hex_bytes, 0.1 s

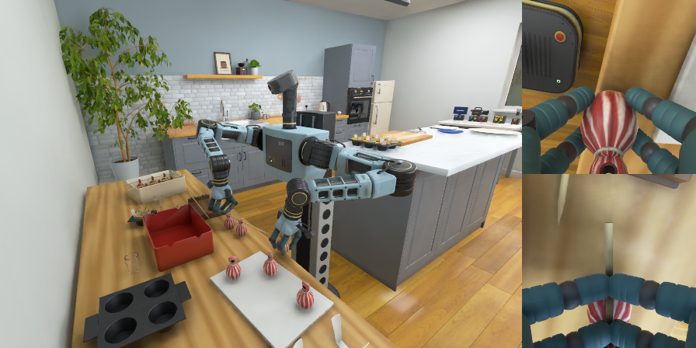R -168 489 935, 1 100 -1, 70 0 71, 0, tips 19 -5 109, 19 6 109, -19 6 109, -19 -5 108. L 64 506 732, -18 97 18, -71 1 -71, 22, tips 19 19 130, 19 -18 131, -19 -22 131, -19 21 131. Base. Camera 540, -1 32 95, 100 2 0

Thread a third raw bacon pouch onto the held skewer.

800800800800800800FFF8008008008008008008008008008008008007CC820822800800800F03800800800800800800800800800800800800800800800
